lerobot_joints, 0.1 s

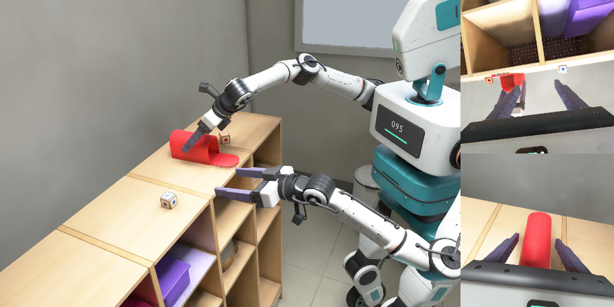R joints 119 9 -124 46 -90 78 75, 725 -257 59, 50 -45 -74, -67 -74 0, 98. L joints 65 28 -46 87 73 -41 -9, 678 9 58, 62 -75 -23, 77 64 0, 92. Torso joints 367. Camera 869 799 639, -21 -83 -52, -96 29 -8
{"right_j1.pos": 119.0, "right_j2.pos": 8.9, "right_j3.pos": -124.2, "right_j4.pos": 46.2, "right_j5.pos": -90.4, "right_j6.pos": 78.0, "right_j7.pos": 74.8, "right_grip.pos": 76, "left_j1.pos": 65.2, "left_j2.pos": 28.4, "left_j3.pos": -46.3, "left_j4.pos": 87.1, "left_j5.pos": 73.5, "left_j6.pos": -41.2, "left_j7.pos": -9.2, "left_grip.pos": 72, "t1.pos": 367.1}

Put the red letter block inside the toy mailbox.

{"right_j1.pos": 125.0, "right_j2.pos": 9.6, "right_j3.pos": -124.8, "right_j4.pos": 55.1, "right_j5.pos": -92.6, "right_j6.pos": 79.9, "right_j7.pos": 80.2, "right_grip.pos": 76, "left_j1.pos": 65.2, "left_j2.pos": 28.4, "left_j3.pos": -46.4, "left_j4.pos": 87.1, "left_j5.pos": 73.4, "left_j6.pos": -41.2, "left_j7.pos": -9.1, "left_grip.pos": 72, "t1.pos": 367.1}
